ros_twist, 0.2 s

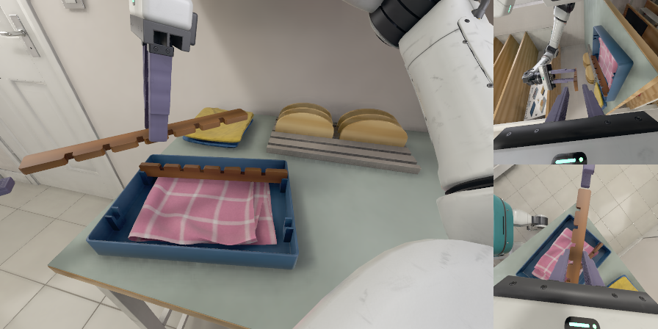R 452 -111 182, 4 26 -97, 99 -13 0, 31. L 480 88 171, -13 -99 0, 0 0 -100, 34. Base. Head -37 38. Camera 139 -52 332, 63 -47 -61, -60 -80 0

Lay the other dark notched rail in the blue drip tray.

right_twist: {linear: {x: 0.000, y: 0.000, z: 0.000}, angular: {x: 0.00, y: 0.00, z: 0.00}}
right_gripper: {position: 0.021}
left_twist: {linear: {x: -0.008, y: -0.113, z: -0.005}, angular: {x: -0.01, y: 0.00, z: -0.05}}
left_gripper: {position: 0.034}
cmd_vel: {linear: {x: 0.000, y: 0.000}, angular: {z: 0.00}}
head: {pan: 0.00, tilt: 0.00}
